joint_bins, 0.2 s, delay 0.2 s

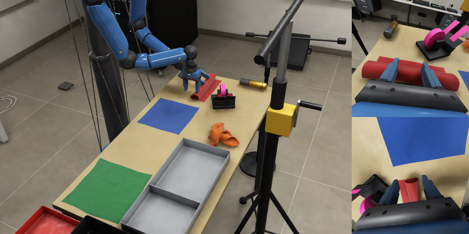R joints -32 12 87 0 -99 -58, 445 9 90, 0 0 -100, -100 0 0, 60. L joints -12 -24 92 -71 -12 -104, 448 178 55, 91 0 -42, 0 -100 0, 60. Torso joints 845. Base. Camera 1190 -1476 1165, -40 69 -60, 89 46 -6

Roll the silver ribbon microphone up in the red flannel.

128 128 128 128 128 128 162 128 131 120 75 126 180 162 128 128 128 128
